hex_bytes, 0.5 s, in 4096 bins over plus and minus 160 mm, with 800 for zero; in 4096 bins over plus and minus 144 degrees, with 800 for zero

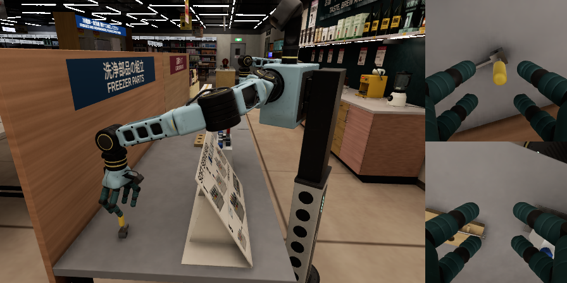R 182 254 1419, 0 100 0, 28 0 -96, 30, tips 19 -23 131, 19 23 131, -19 23 131, -19 -23 131. L -270 441 623, 0 100 0, -44 0 -90, 37, tips 19 27 131, 19 -26 131, -19 -26 131, -19 26 131. Base. Camera 1375, 1 34 94, 100 -2 0

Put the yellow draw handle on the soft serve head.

8007FD801800800800BB68008008008008008008008008008008008006EC838A037FD8077F0CBC8007D280B8008228068008238068007DE800800800800
